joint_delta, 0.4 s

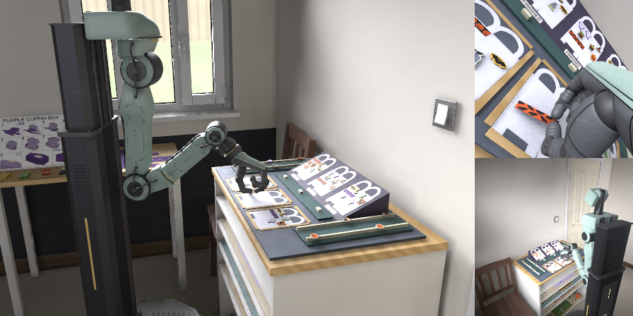R joints 2 -12 142 4 -92 -23, 444 8 32, 7 -18 -98, 95 32 0, 0, tips 22 43 129, 24 68 131, 8 52 86, -13 49 77. Torso joints 601. Base. Camera 495 -1429 619, -7 95 -30, 100 7 -2

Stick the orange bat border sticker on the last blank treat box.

R499500500501499501500t500500500i500500499m500500501r500500500 B500500500
